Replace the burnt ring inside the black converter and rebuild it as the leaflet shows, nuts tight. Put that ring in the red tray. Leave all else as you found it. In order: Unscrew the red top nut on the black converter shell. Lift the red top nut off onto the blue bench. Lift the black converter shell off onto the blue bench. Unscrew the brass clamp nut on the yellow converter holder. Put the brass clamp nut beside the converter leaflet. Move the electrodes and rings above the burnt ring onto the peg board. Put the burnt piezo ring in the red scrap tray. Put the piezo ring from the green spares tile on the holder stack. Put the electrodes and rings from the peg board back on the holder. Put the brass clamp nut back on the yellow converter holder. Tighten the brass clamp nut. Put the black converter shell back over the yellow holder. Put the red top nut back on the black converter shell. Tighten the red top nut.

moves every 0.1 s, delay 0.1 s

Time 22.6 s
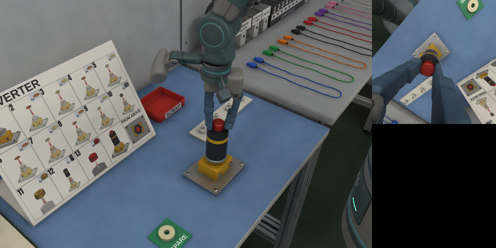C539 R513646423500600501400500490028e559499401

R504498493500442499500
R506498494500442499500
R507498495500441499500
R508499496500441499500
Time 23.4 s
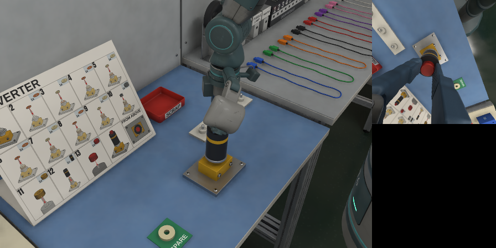C539 R518646420499600499530499404028e561497400

R507499504501442500500
R506499505502442500500
R505499506502442500500
R503499507502442500500
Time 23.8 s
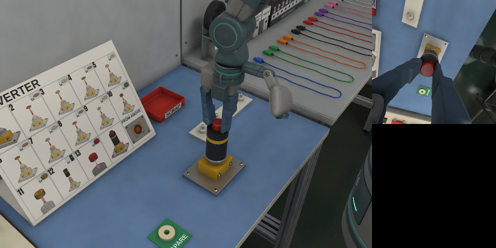C539 R520646422500600498593500462029e562497402

R501499507502442500500
R500499507502442501500
R498499507502441501500
R498499505501455501500
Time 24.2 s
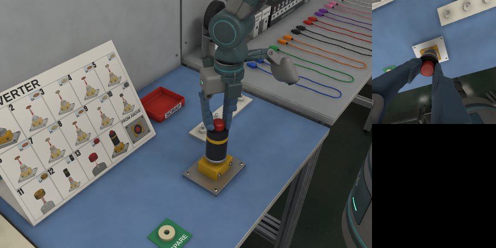C539 R520646425501600499588500548028e562498403

R499499502501479501500
R501499500501495501500
R501499500
hold
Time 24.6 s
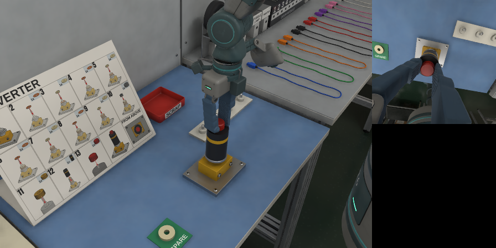C539 R520646426500600500569500572028e562498403

R501499500500500500515
hold
hold
hold
R503499498500513501500
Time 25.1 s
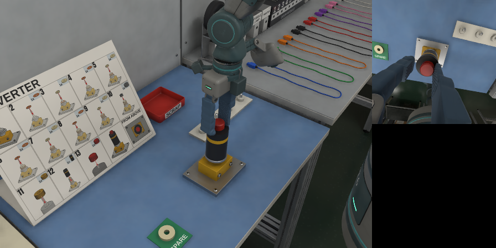C539 R520646427500600500569500572044e562498403

R505499496500537501500
R506498493500553500500
R504498491500558500500
R502499491500559500500
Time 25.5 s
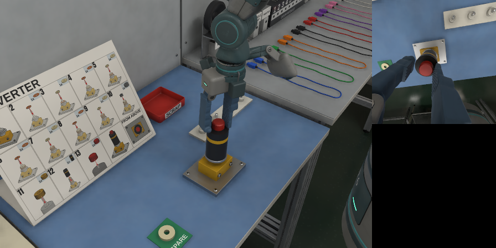C539 R521645425500600500598500522044e562497402

R500499491499559500500
R497499491499558500500
R495499492500558500500
R494499493500558500500
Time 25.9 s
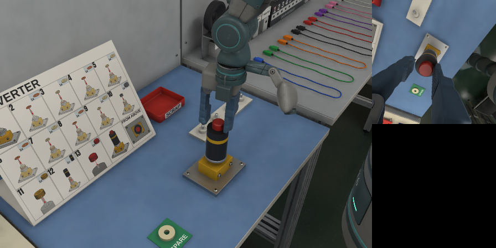C539 R520646421500600500579500438044e561497400

R494499495499558501500
R493499496499558501500
R492498498500558501500
R492498501500558501500
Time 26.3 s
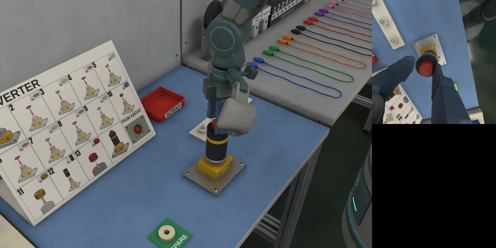C539 R517646419500600500502500400044e560498399

R493499503500558501500
R494499504500558501500
R495499506500558501500
R497499507500558501500
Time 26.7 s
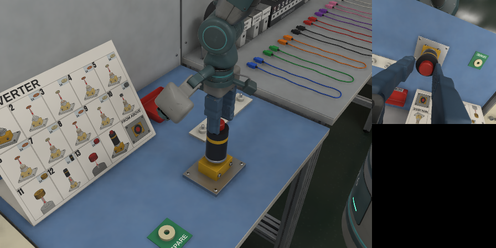C539 R514645421500600500424500435044e559499400

R498499508500558501500
R499498508500558500500
R502498508500558500500
R504499507500558501500
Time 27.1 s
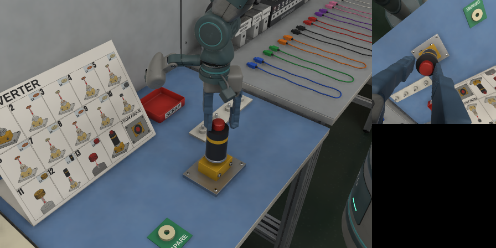C539 R513645425500600499402500518044e559500402

R506499507500558501500
R507499506500558500500
R508499504501558499500
R509499501501558499500
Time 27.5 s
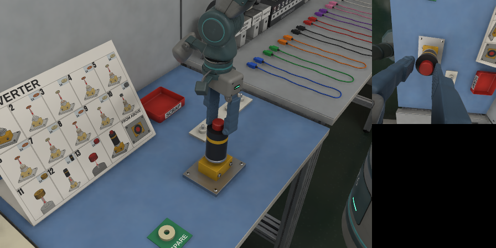C539 R515646428499600499452500588044e560500404

R509499498500558500500
R507498498500545500474
R504499498500522500500
hold
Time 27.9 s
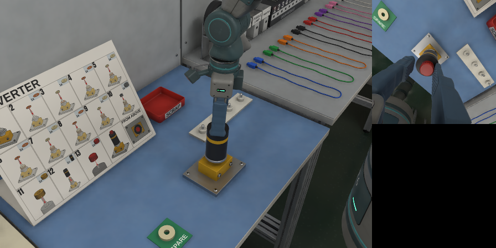C539 R518645428499600500523500597043e561499404

hold
hold
hold
R499499500500486500500
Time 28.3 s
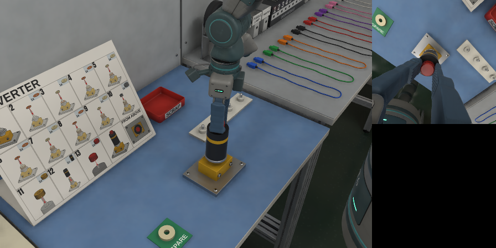C539 R518646427500600500524500597028e561499404

R496499500500463500500
R494499499500447500500
R493499498500442500500
R494499496500442500500
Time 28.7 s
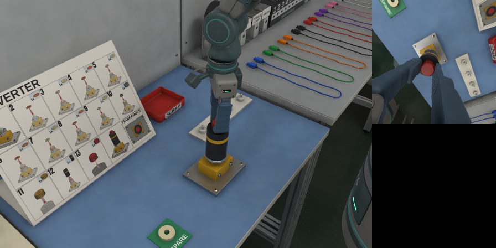C539 R516646427500600500466500594028e560499403

R495499494500442500500
R496498493500442500500
R498498492500442500500
R499498492499442500500
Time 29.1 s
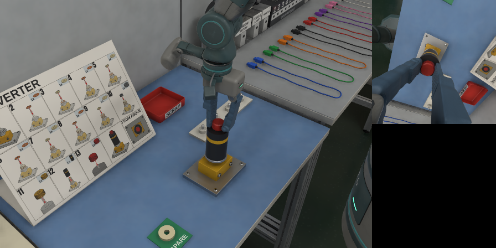C539 R514646425500600501406500533028e559500401

R501499491499442500500
R503499492500442500500
R504499492500442499500
R506499493500442499500
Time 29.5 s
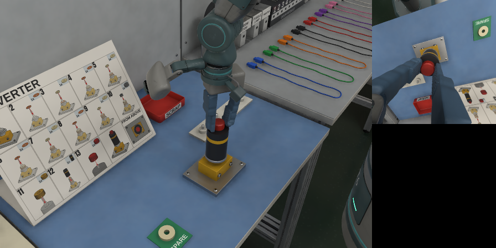C539 R514645422499600501415500448028e559499400

R507499494500442499500
R508499496500442499500
R509499497500442499500
R509499499501442499500
